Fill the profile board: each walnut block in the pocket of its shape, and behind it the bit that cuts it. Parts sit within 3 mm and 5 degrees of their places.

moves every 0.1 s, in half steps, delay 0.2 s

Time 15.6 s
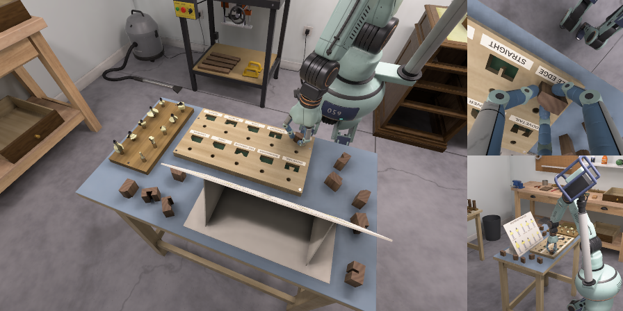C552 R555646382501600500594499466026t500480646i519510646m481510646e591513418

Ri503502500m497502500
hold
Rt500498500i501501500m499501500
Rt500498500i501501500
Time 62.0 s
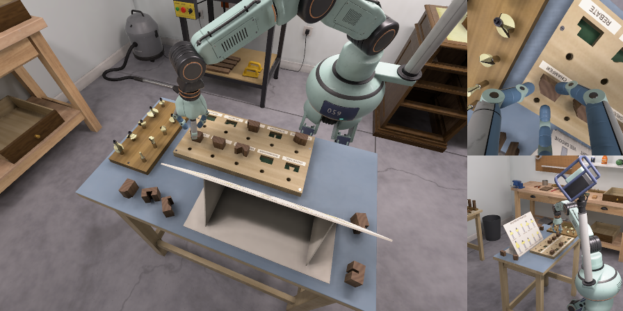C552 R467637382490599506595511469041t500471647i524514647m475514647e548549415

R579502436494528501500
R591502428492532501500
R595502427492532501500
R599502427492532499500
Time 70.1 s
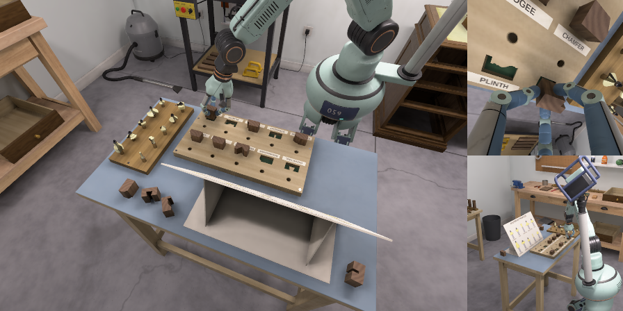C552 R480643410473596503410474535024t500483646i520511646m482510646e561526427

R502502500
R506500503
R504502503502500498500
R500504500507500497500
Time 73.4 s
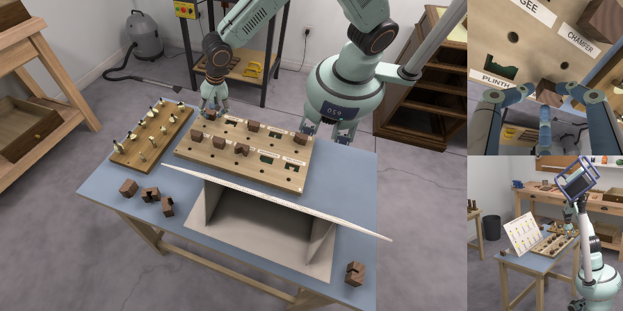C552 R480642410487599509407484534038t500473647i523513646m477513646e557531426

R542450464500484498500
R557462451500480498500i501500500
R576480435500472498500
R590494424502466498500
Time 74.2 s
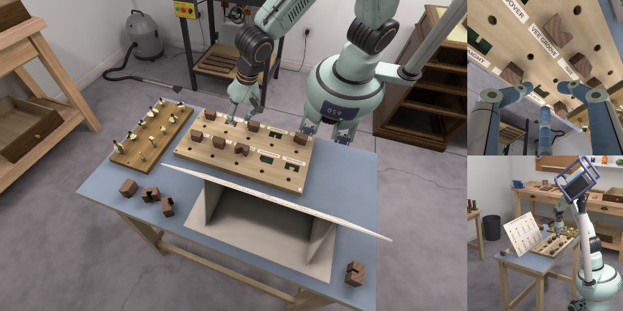C552 R509631386486599505401486498043t500471647i526515647m474515646e577518420

R597508419500464498500
R595508418500464498500
R595508416500464498500
R597508417502464498500
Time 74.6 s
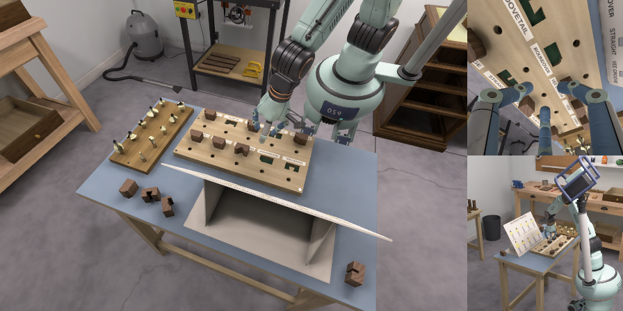C552 R530633369485599503405486472043t500471647i526515647m474515646e587516416

R597508417502464500500
R595508416500466500500
R595506414500464498500
R593506416500464498500
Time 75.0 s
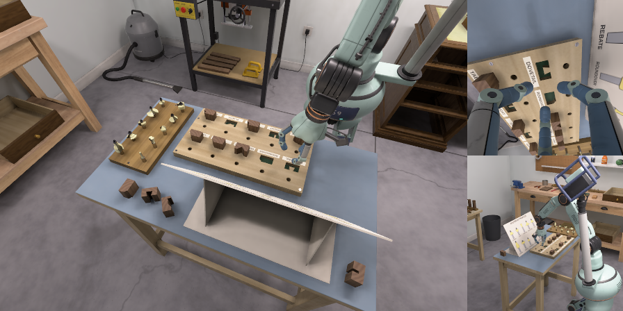C552 R551634351484599500416487447043t500471647i526515647m474515646e594517410

R591508416502466500500
R592508412502464500500
R592510410500464500500
R590508407500464502500
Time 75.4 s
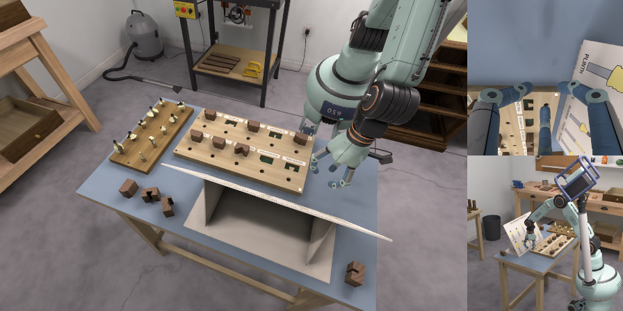C552 R572636333484599498433488427043t500471647i526515647m474515646e600521401

R582508406500470502500
R575508403500476500500
R554508393500482500500
R529508383500488500500
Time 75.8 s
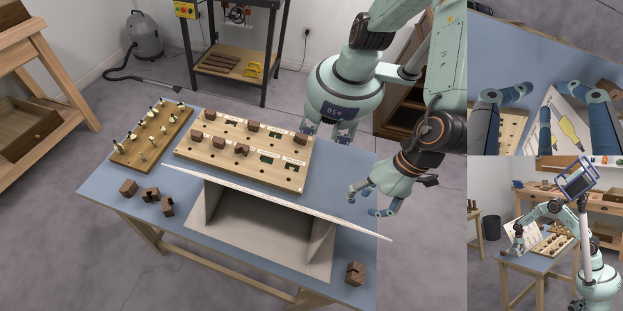C552 R590637313484599495452488413043t500471647i526515647m474515646e607530390

R486508390500494500500
R441508403
R421506424
R426506445
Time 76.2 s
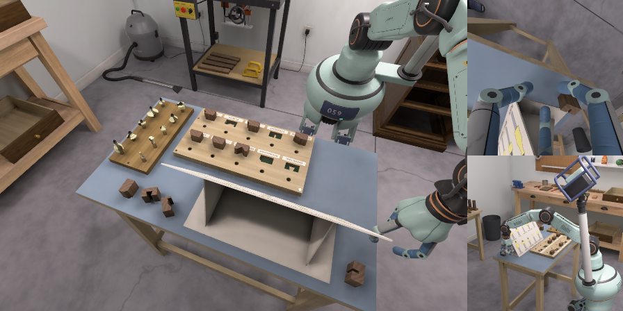C552 R589639289484599496457489410043t500471647i526515647m474515646e607552375

R441504464
R457502477
R476500486
hold
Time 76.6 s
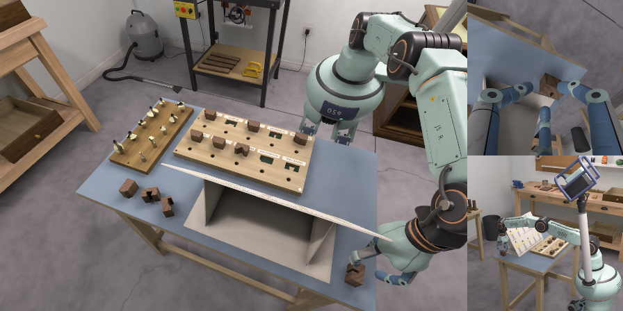C552 R577639280484599495457488410043t500471647i526515647m474515646e601571369

hold
hold
R500510500
R500520500500498500500
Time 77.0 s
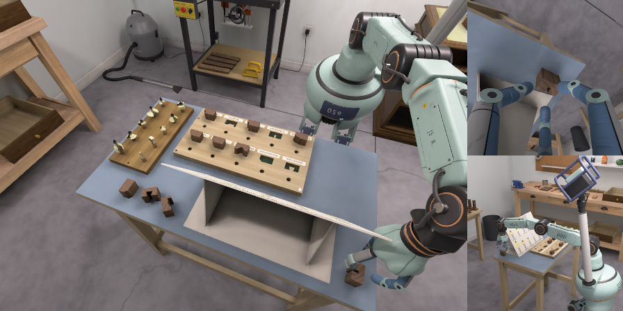C552 R576639280484599495457488411043t500471647i526515647m474515646e601573369

R500530500
R500534500
R500532500
R500522500t500506500i495497500m505497500
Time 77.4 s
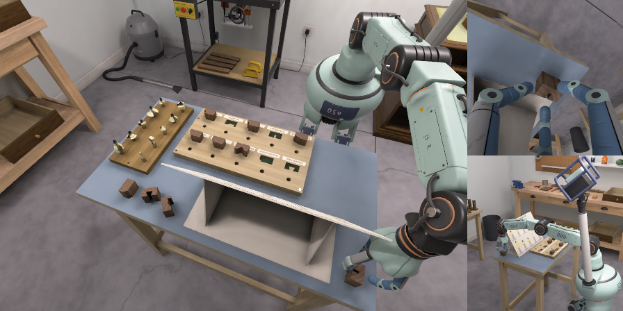C552 R576645280484599495458488410043t500471647i526515647m474515646e601575368

R500514500t500502500i498499500m501499500
R500508500t500505499i494496498m506497498
R500504500t500505500i496497500m504498500
Ri496498500
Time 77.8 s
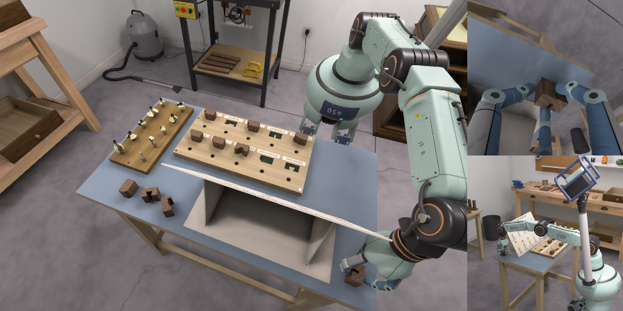C552 R576649280484599494458488410037t500474646i523513646m477513646e601576368

Ri497499501
Rt500503500i499500500m504498500
Rt500502499i497498499m503498499
Rt500504498i493496497m507496497
Rm506497497
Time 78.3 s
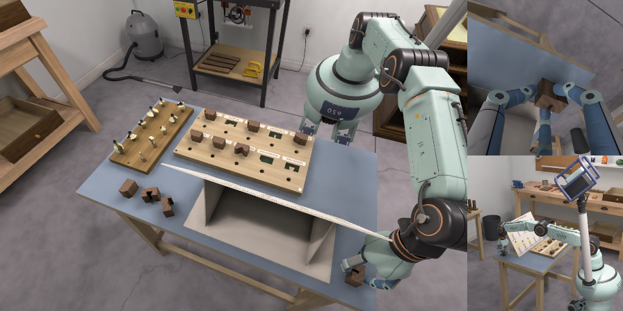C552 R576649280484599494458488410027t500480646i520511647m480511647e601576368

Rt500504498i492496497m507497497
Rt500504499i493497497
hold
R500498500
R500492500
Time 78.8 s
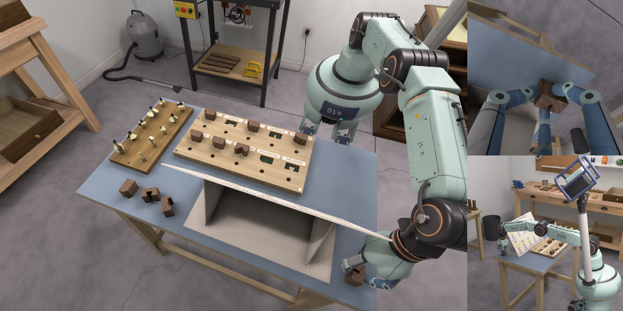C552 R576649280484599494458488410025t500482645i519510646m481510646e601576368

R502484502
R514470510
R529456519
R548444530
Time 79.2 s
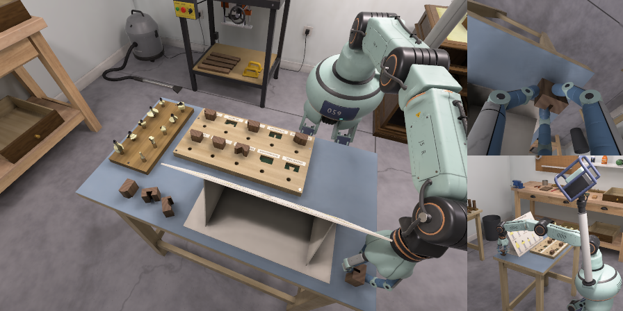C552 R577647280484599494458488410024t500482646i519510646m481510646e601571369

R564440543
R575448559
R579460576
R557478595502492500500
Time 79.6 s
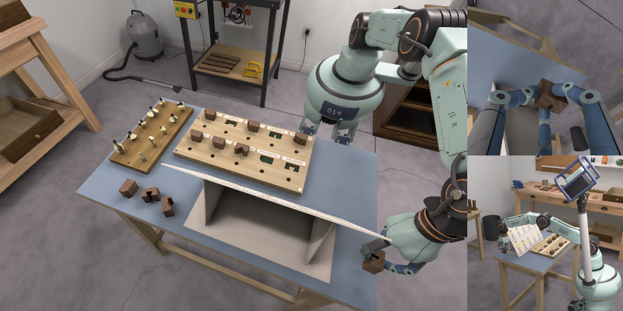C552 R588635288483598494458487410024t500482646i519510646m481510646e607548377

R527494608502484500500
R492500612504474499500
R461500613506466499500
R444500608506456499500
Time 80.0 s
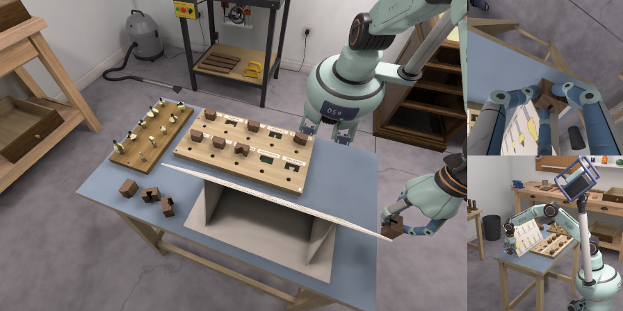C552 R597631309483598492466487407024t500482646i519510646m481510646e610527393

R436500603506448501500i492498498
R429500602506444501500
R427498597506444501500
R426498595506444503500
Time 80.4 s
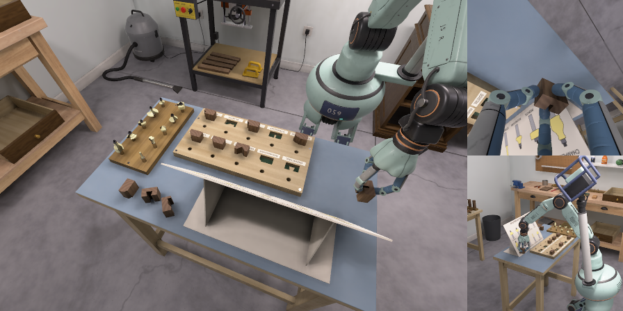C552 R585631332486599490500490401024t500482646i519510646m481510646e605515408

R426500593503444505500
R426500595503444505500
R426500593503444505500
R422500595503442505500
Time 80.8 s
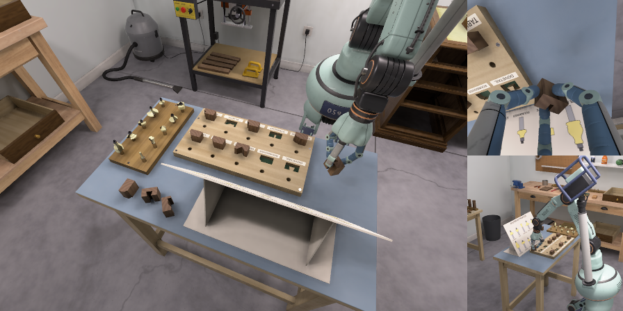C552 R568631352489598486540492409024t500482646i518510647m481510646e601510420

R422498595503444507500
R422500595503444509500
R425502589503444509500
R434512578503452507500
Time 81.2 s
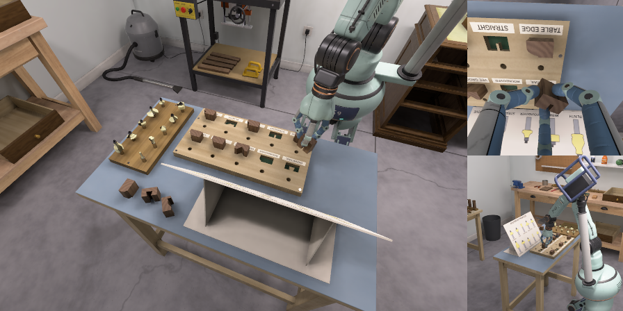C552 R551631372492598483574495433024t500482646i518510647m481510646e598507427

R447522564503462505500
R462532544501472504500i492498496m507499498
R477536529501482504500
R488530514502490502500
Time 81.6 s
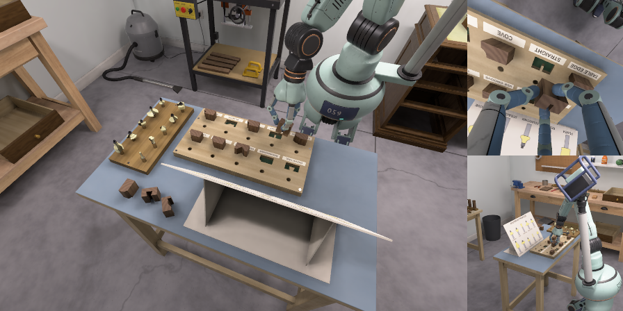C552 R538634388494598481592498460024t500482646i518510647m481510646e591509429

R495520503
R500510500
hold
hold
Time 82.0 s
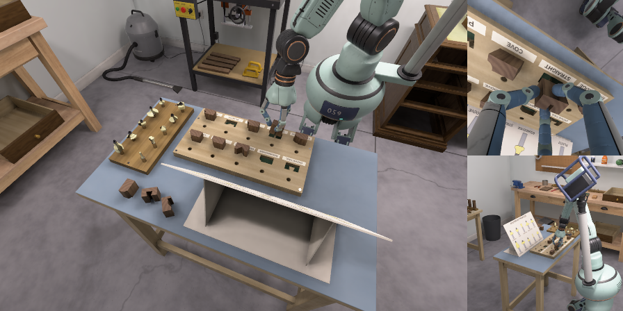C552 R535640390494598481594499466024t500482646i518510646m481511646e587511427

hold
R500502500
R500506500500498500500
R498510500500496500500
R498510500
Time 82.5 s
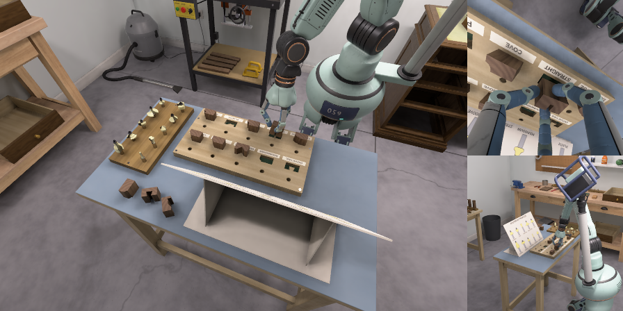C552 R535641390494598481594500467024t500482646i518510646m481511646e587511427

R500506500
R502504502
R504502503
R504502503
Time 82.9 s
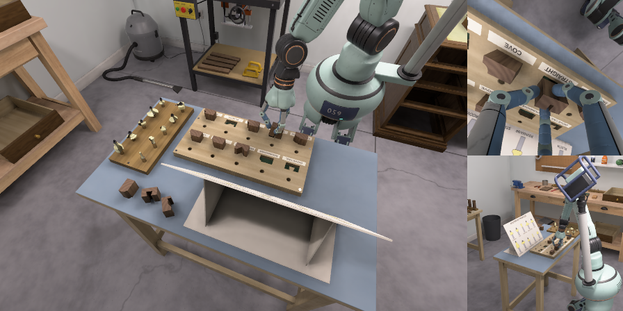C552 R535642390494598481595500468024t500482646i518510646m481511646e586511426

R504502501
R502504498505500497500
R499504496509500495500
R497504495509500493500
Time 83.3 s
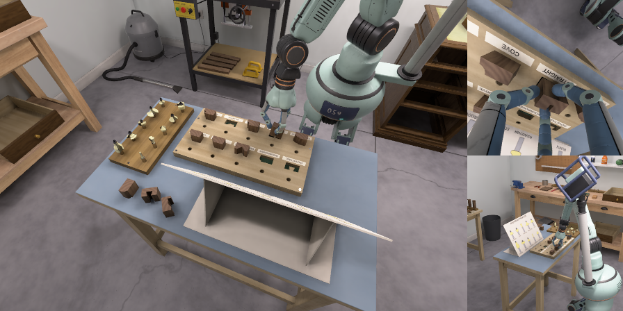C552 R536643391495598482595499468024t500482646i518510646m481511646e585512426

R497506495507500493500
R496508497504500490500
R496510499500500488500
R496510501498500489500
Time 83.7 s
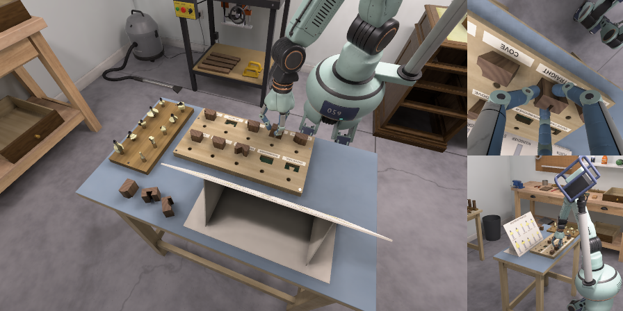C552 R535644390500599488595496468024t500482646i518510646m481511646e583514424

R496510501498500489500
R496508499499502492500
hold
hold
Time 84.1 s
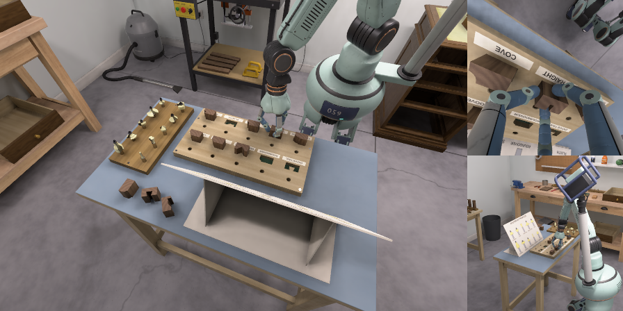C552 R535646390508599487594488467024t500482646i518510646m481511646e578516423

Ri493498498
hold
Rt500501500i496499499m504499499
Rt500499500i499500500m500499500
Rt500498500i502501500m498501500
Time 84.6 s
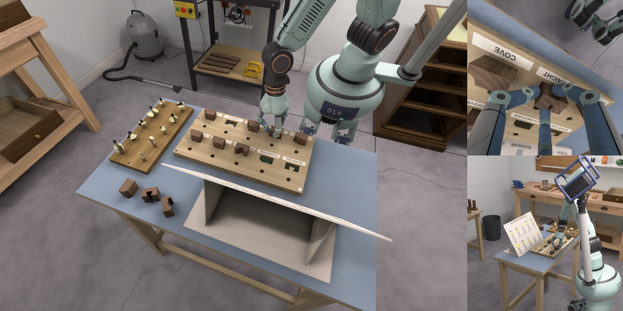C552 R535646390508599487594488467026t500481646i519510647m480511647e578517423

Rt500496500i504502500m496502500
Rt500496500m497503500
Rm498502500
Rt500496500i501501500
hold
Rt500497501
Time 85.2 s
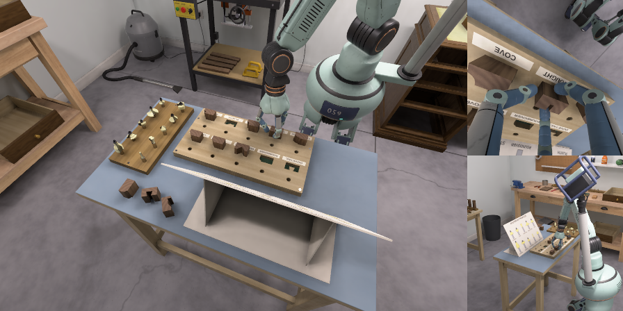C552 R535646390508599487594488467034t500477646i522512646m477513647e578517423

hold
hold
R500494502
R500488502
R500478500
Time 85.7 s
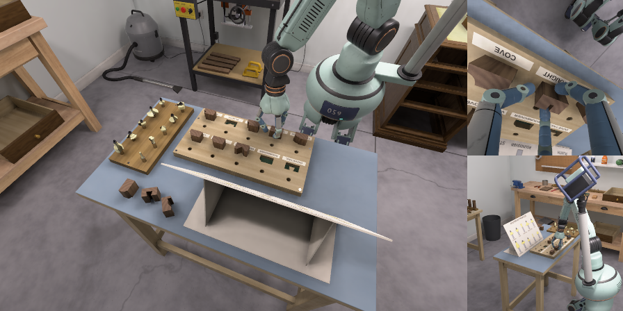C552 R535646390508599487594488467036t500474647i523513646m477513647e578516423

R500466500
R500454500
R500446500
R500440500
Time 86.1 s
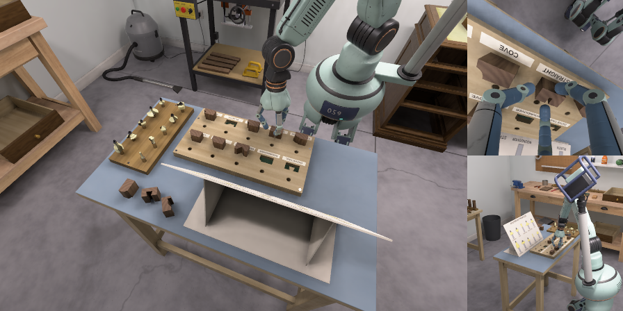C552 R534640390508599487594488467036t500474647i523513646m477513647e582513425

R500438500
R500444500
R500454498
R500468498
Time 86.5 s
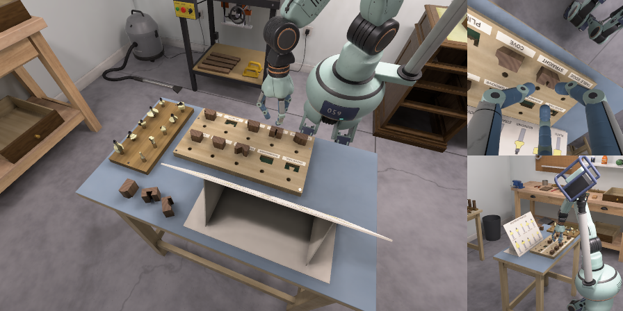C552 R534627390508599487594488467036t500474647i523513646m477513647e589509430

R500478500
R500488500
hold
hold
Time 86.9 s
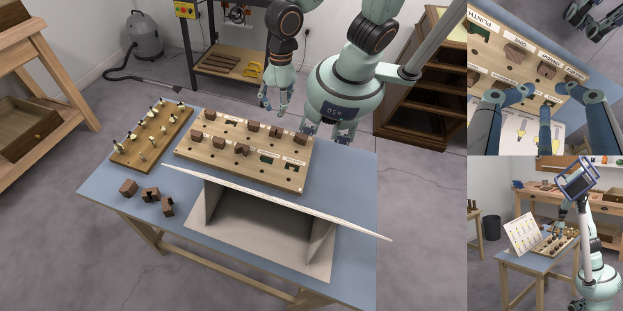C552 R535621390508599487594488467036t500474647i523513646m477513647e592507431

hold
B500499500
B500496500
B500491500
B501486500
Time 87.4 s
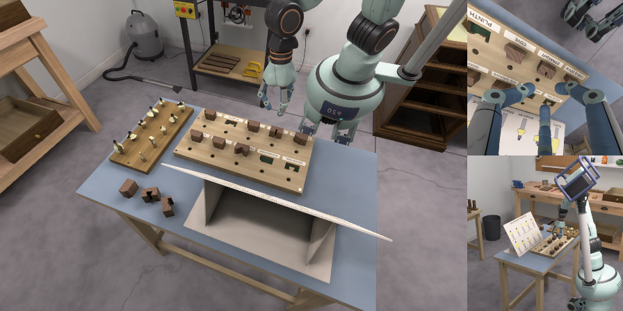C552 R534620390508599487594488467036t500474647i523513646m477513647e591507431

B501481500
B501477500
B501473500
B501470500
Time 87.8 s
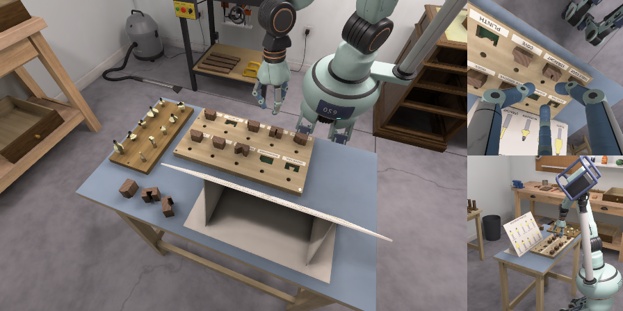C552 R528620392508599487594488467036t500474647i523513646m477513647e584507434

B501467500
B502466500
B502464501
B502463501
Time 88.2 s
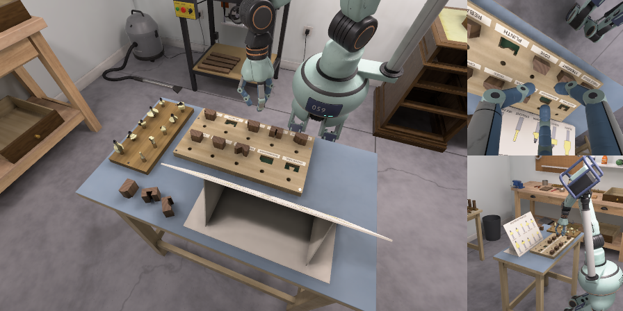C552 R515620396508599487594488467036t500474647i523513646m477513647e571507438

B501463500
B501464500
B501465500
B502466500
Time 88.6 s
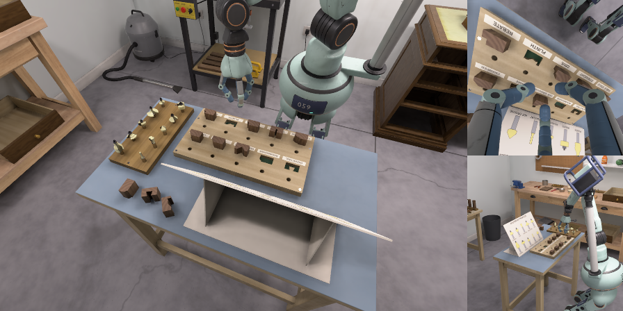C552 R500620401508599487594488467036t500474647i523513646m477513647e555507443

B502468500
B501471500
B501474500
B501478500
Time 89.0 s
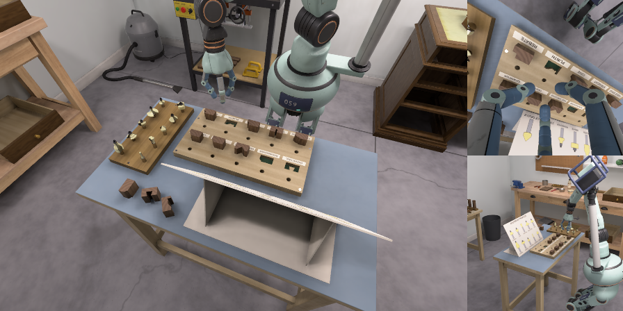C552 R486620405508599487594488467036t500474647i523513646m477513647e542507447

B501482500
B500487500
B500492500
B500496500
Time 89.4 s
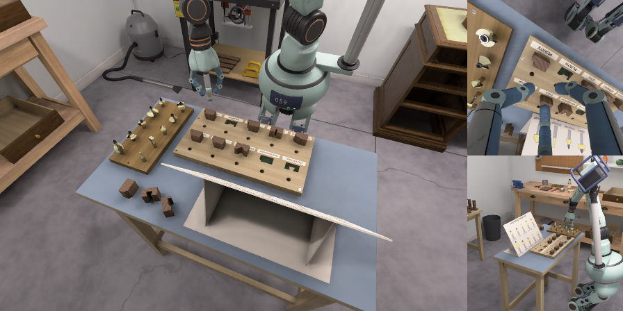C552 R478620408508599487594488467036t500474647i523513646m477513647e534507450

B502496500
B507490500
B512481500
B515474500
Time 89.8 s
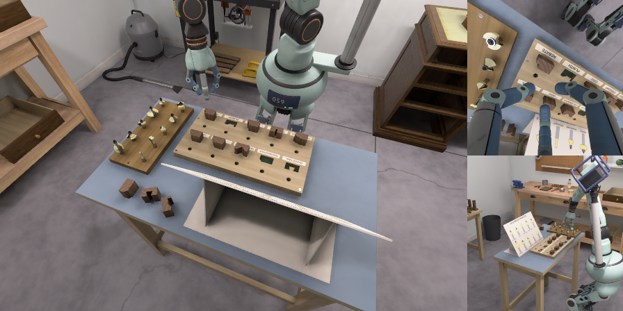C552 R476620409508599487594488467036t500474647i523513646m477513647e532507450

B518470500
B519468500
B518470500
B516473500
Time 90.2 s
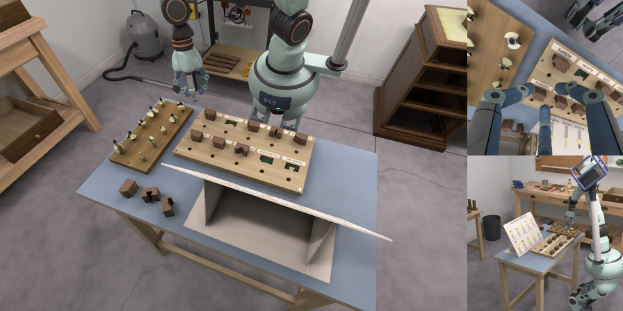C552 R462620406508599487594488467036t500474647i523513646m477513647e518507447

B512479500
B508487500
hold
hold
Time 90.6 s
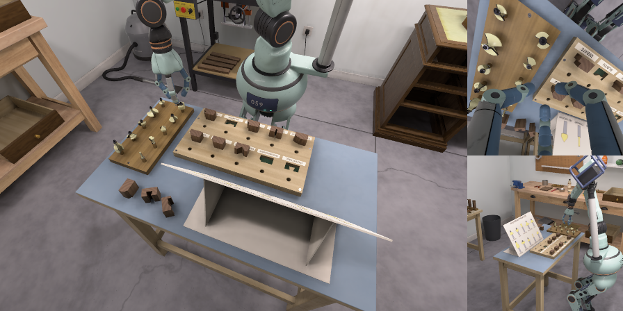C552 R449621404508599487594488467036t500474647i523513646m477513647e507507445

hold
hold
hold
hold
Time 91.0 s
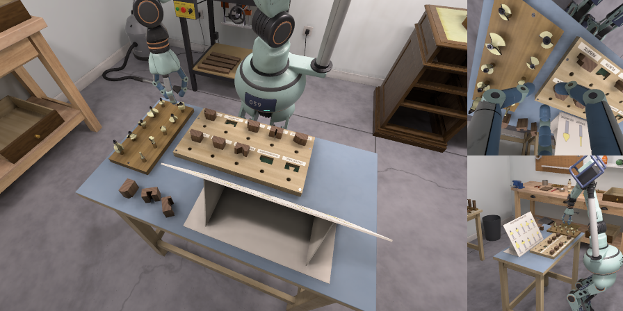C552 R450620404508599487594488467036t500474647i523513646m477513647e507507445

hold
R496504489502512498500t500497500i503502500m497502500
R490508476503526496500
R484512459505540497500t500497500
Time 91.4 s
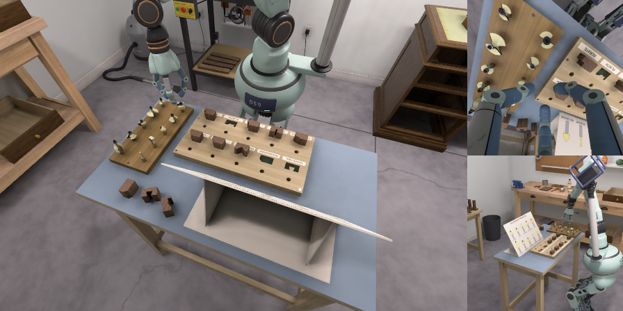C552 R450620404508599487593488466036t500474647i523513646m477513647e506508444

R481514446507554495500
R479518432509570495500
R477522419509582493500
R478522413509588493500
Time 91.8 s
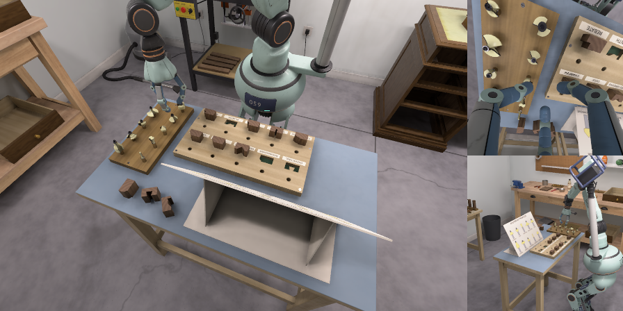C552 R446623394507599489576487436043t500471647i525514647m474515647e501512438

R480524412509590495500
R486524411507590497500
R491524409507590497500
R492524412507588497500
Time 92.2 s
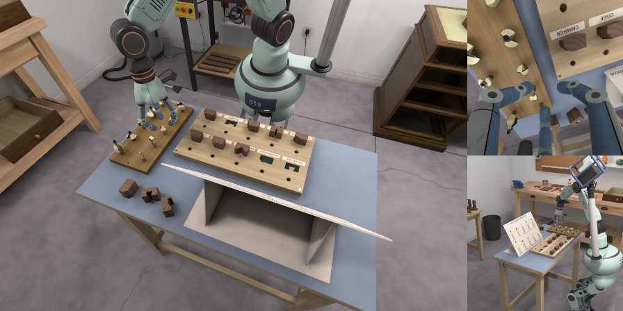C552 R442628375505600493521492403043t500471647i525515647m474515647e494522427

R496524412506588499500
R501524409504590499500
R505524410504590501500
R508522412504588501500
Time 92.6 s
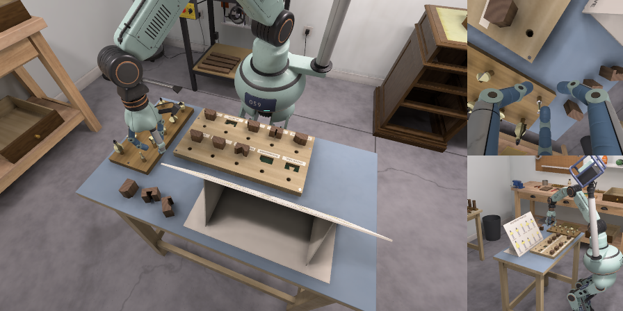C552 R441633356504600496456498410043t500471647i525515647m474515647e490533415

R510520414504586501500
R512516427504574501500
R512514441502560502500
R509508459500542502500
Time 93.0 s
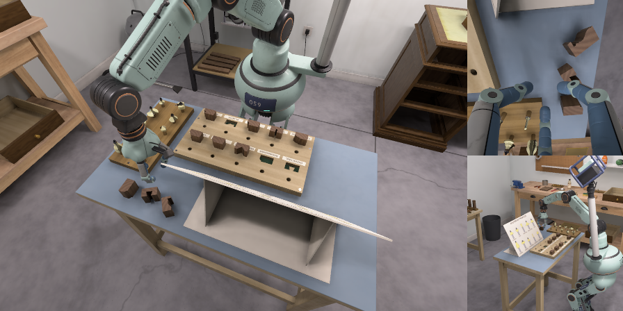C552 R443638337502600499411501454043t500471647i525515647m474515647e489548404

R504504474500528500500
R502504486500514500500
hold
hold
